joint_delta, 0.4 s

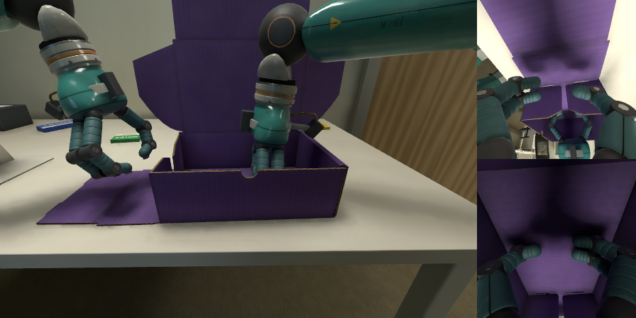R joints 93 42 -72 92 -99 79 67, 502 -36 4, -1 11 -99, -100 -5 0, 42, tips 0 -30 129, 12 29 130, -12 29 130. L joints 73 64 -47 105 -89 81 42, 483 166 55, -4 -33 -94, 98 -18 3, 43, tips 0 31 130, 12 -29 130, -12 -30 131. Torso joints 413. Base. Head 0 24. Camera 191 0 197, 91 0 -41, 0 -100 0

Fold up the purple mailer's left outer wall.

R490500495503486484500505t500500500i500510508m500500500 L487560516537498516221499t500500499i500500500m500501500 B500500500
